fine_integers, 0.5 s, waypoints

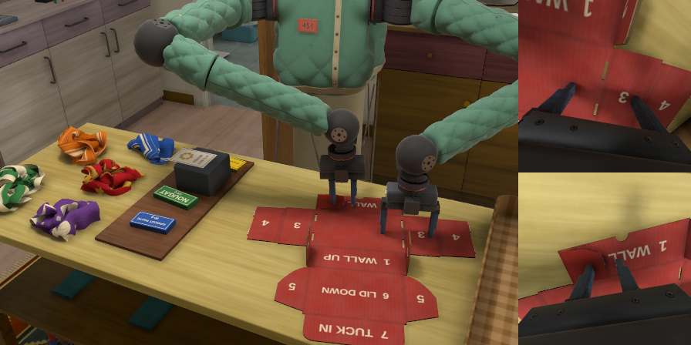R 658 121 23, 0 6 -100, -2 100 6, 40. L 757 280 15, 0 0 -100, -3 100 0, 100. Base. Camera 1838 185 825, -83 -20 -52, -21 98 -4
65804,12065,2280,-381,31381,995,3983,75668,28014,1466,476,-31403,12,10040,0,0,0

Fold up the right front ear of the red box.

65221,12923,4912,573,31321,1135,3958,75793,28043,-219,483,-31427,2,10041,0,13,6
